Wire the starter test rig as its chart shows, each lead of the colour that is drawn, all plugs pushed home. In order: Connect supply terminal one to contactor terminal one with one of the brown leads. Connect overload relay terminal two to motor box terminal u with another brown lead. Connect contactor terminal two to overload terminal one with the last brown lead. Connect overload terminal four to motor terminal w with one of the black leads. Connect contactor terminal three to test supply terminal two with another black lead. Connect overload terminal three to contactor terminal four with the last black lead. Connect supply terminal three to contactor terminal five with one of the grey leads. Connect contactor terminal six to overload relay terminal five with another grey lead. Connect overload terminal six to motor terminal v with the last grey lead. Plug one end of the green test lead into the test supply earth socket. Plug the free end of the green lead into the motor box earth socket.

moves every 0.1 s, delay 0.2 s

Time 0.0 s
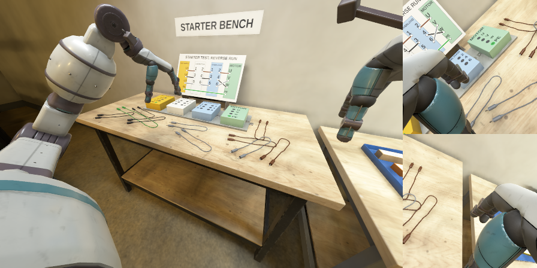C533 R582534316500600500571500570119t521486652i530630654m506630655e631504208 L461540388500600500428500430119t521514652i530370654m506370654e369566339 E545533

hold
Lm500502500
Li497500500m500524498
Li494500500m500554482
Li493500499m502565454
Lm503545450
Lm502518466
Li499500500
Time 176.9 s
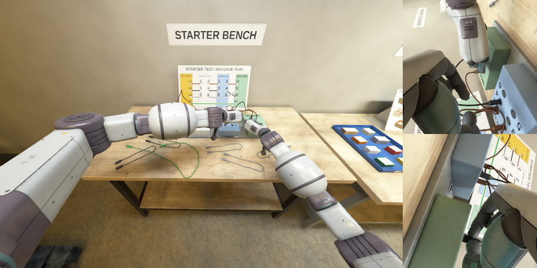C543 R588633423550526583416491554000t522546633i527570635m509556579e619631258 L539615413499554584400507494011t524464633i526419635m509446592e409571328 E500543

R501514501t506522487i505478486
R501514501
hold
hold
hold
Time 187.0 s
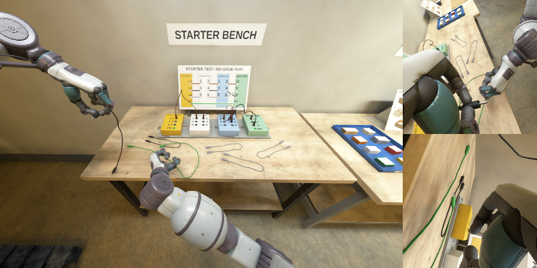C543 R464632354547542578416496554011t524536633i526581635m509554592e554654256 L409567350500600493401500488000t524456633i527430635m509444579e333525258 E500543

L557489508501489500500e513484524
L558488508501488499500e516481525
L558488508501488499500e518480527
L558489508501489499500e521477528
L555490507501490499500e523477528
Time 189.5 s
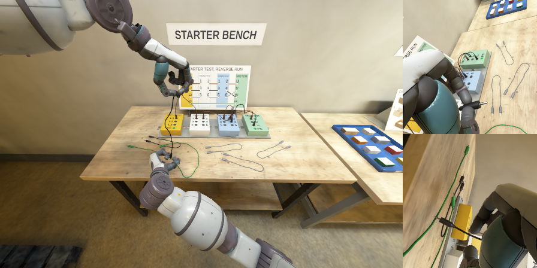C543 R464632354547542578416496554011t524536633i526581635m509554592e554654256 L478553359504600494418500443000t524456633i527430635m509444579e357500288 E500543

hold
hold
hold
R491510502499500500500 L493500496
R482520504 L485500491
R477526506e488500501 L479500489
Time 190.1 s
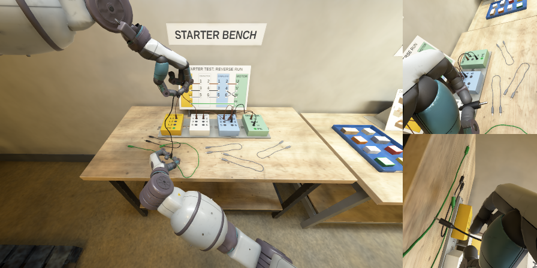C543 R464632354547542578416496554011t524536633i526581635m509554592e554654256 L478553359504600494418500443000t524456633i527430635m509444579e357500288 E500543

R479526508 L479500488
R490523513 L481499489
R501519516 L482500489
R505510512 L482499489e487505482
L483500490
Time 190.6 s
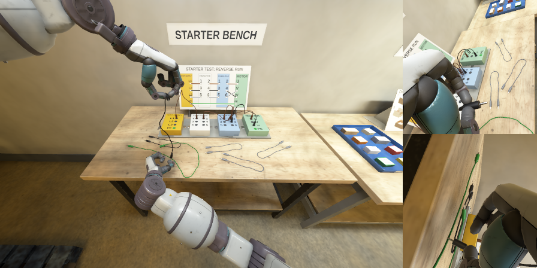C543 R456643358548542577416496554011t524536633i526581635m509554592e549654257 L469553354504600494418500443000t524456633i527430635m509444579e351503281 E500543

L488499493
R500500500
hold
R501500501
hold
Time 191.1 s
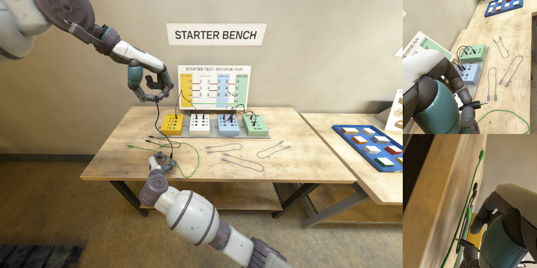C543 R457646361547542577416496554011t524536633i526581635m509554592e550653258 L462553350504600494418501443000t524456633i527430635m509444579e346506275 E500543

hold
hold
R499500499 L499500499
R499500499
hold
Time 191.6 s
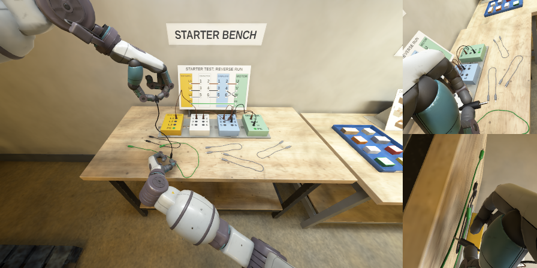C543 R457646361547542577416496554011t524536633i526581635m509554592e550653257 L462553350504600494418500443000t524456633i527430635m509444579e346506275 E500543

hold
R503500509500500501500
R506501518t500501500i500498500
R508501521t500504500i500496500
R507501517
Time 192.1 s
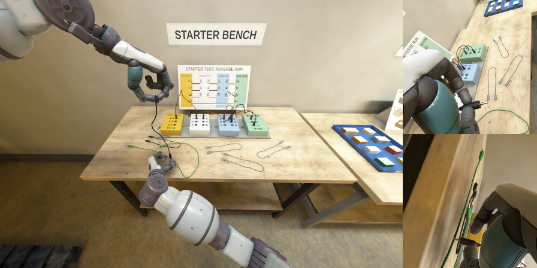C543 R457646362547543577416496554011t524536633i526581635m509554592e550653258 L462553350504600494418500443000t524456633i527430635m509444579e345506275 E500543

R505500509t500499500i500499500
R502500503t501502499i501497499m500500499
Rt501500500i500499500m500500501
Rt500504500i500498500
Rt500504501i500496501
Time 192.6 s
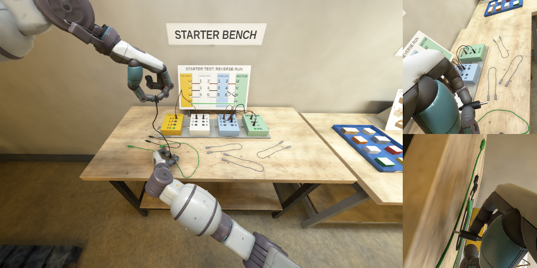C543 R460646369547543577416495554007t524538633i526577635m509554592e551652261 L462553350504600494418500443000t524456633i527430635m509444579e345506275 E500543

Ri501495500 L500500500
Rt500504500i501495500
Rt500500499i500499499
Rt500503498i500496498m500500498
Rt501507496i501493496m500499496
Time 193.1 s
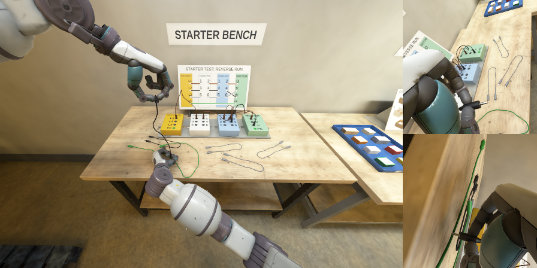C543 R460646369547543577416495554000t524543634i527572636m509554593e551652261 L462553349504600494418500443000t524456633i527430635m509444579e345506275 E500543

Rt501510496i502490496
Rm500500496
Rm500500496
Rm500500496
Rm500500496
